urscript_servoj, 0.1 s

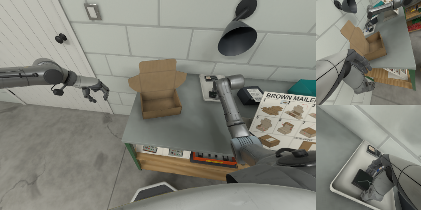R joints 17 28 10 86 14 -71 17, 636 -555 801, 0 -1 -100, 92 -39 0, 59, tips 12 13 134, 25 88 136, 7 89 135, -11 44 71. L joints 82 67 -92 113 104 -33 -21, 609 176 964, 0 0 -100, -29 96 0, 34, tips 14 -25 134, 25 -76 136, 7 -76 135, -11 -43 72. Torso joints 749. Base. Head -13 51. Camera 130 -18 1442, 61 -14 -78, -23 -97 0
servoj([0.2979, 0.4813, 0.1798, 1.4974, 0.2396, -1.2438, 0.2959]) # right
rq_move(110) # right
set_thumb([0.012, 0.013, 0.134]) # right
set_index([0.025, 0.088, 0.136]) # right
set_middle([0.007, 0.089, 0.135]) # right
set_ring([-0.011, 0.044, 0.071]) # right
servoj([1.4386, 1.1732, -1.6089, 1.9640, 1.8133, -0.5827, -0.3666]) # left
rq_move(170) # left
set_thumb([0.014, -0.025, 0.134]) # left
set_index([0.025, -0.076, 0.136]) # left
set_middle([0.007, -0.076, 0.135]) # left
set_ring([-0.011, -0.043, 0.072]) # left
set_torso([0.749])
set_base([0.000, 0.000, 0.0000])
set_head([-0.2281, 0.8899])

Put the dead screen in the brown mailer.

rq_move(131) # right
set_thumb([0.013, 0.017, 0.134]) # right
set_index([0.025, 0.084, 0.136]) # right
set_middle([0.007, 0.084, 0.135]) # right
set_ring([-0.011, 0.044, 0.072]) # right
set_thumb([0.015, -0.025, 0.134]) # left
set_base([0.000, 0.000, 0.0003])
